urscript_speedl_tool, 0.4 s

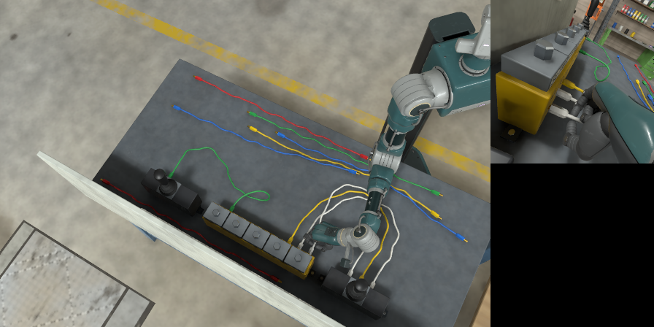R 93 1719 386, -31 94 -13, -84 -20 51, 0, tips 17 36 106, 18 58 108, 6 43 74, -10 41 66, -22 39 59. Base. Camera 1760, -8 92 38, 100 9 0

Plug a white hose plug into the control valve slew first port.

speedl(in_tool([0.000, 0.000, 0.000, 0.00, 0.00, 0.00]), a=5)
rq_move(255)
set_thumb([0.001, 0.004, 0.001])
set_index([0.003, -0.016, -0.002])
set_middle([0.000, 0.000, 0.000])
set_ring([0.000, 0.000, 0.000])
set_little([0.000, 0.000, 0.000])
set_base([0.000, 0.000, 0.000])
